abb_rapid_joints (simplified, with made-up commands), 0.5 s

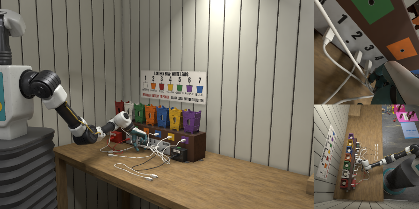R joints 31 14 63 -24 -74 34, 542 -454 24, -21 -23 -95, 74 -67 0, 23, tips 15 21 124, 15 73 125, 6 44 74, -10 40 66, -21 39 59. Torso joints 415. Base. Camera -1029 -895 530, 97 21 -14, 21 -98 0
MoveAbsJ [30.9,13.6,63.4,-23.7,-73.8,33.7], v10, fine, tool0;
g_MoveTo 22.6;
Set_thumb [14.8,20.8,124.0];
Set_index [15.4,73.2,125.4];
Set_middle [6.2,43.5,73.9];
Set_ring [-9.6,40.2,65.7];
Set_little [-21.4,39.4,59.2];
Set_torso [415.3];
Set_base [0.0,0.0,0.0];

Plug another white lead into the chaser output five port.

MoveAbsJ [30.8,13.6,63.2,-23.7,-73.5,33.9], v10, fine, tool0;
g_MoveTo 20.9;
Set_thumb [14.9,23.2,124.0];
Set_index [14.8,70.7,125.4];
Set_middle [6.1,43.6,74.1];
Set_little [-21.6,39.4,59.7];
